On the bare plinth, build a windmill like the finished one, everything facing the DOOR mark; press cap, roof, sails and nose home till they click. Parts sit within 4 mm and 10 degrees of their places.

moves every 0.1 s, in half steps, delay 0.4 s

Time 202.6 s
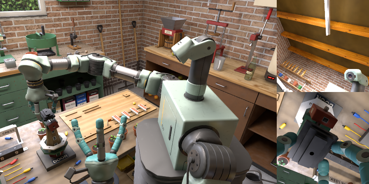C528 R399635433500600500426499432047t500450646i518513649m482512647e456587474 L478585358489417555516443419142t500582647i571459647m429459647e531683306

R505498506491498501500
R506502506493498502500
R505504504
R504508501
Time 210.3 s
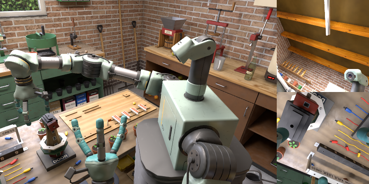C528 R391630426500600500426500433111t500437646i555532647m445532646e454583458 L478585358489417555516444419142t500582647i571459647m429459647e531683306

R512496508500486500500t500503500i498499500m503498500
R519492519500470500500t500511500i491495500m510494500
R532490531500446500500t500512500i490494500m511493500
R543488543500426500500i490494500m511494500
R553490552500410500500t500504500i490494500m511494500
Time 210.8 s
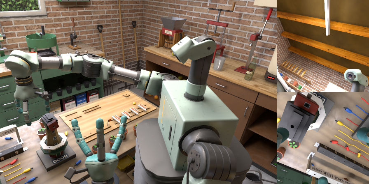C528 R392630427500600500427500431110t500437646i555532647m446531646e454583459 L478585358489417555516444419142t500582647i571459647m429459647e531683306

R558492557500402500500t500503500i490494500m511494500
R560496558498398499500t500505500i490494500m510494500
R560500558498396499500t500510500i489494500m510494500
R558506557501394498500t500512500i489494500m510494500
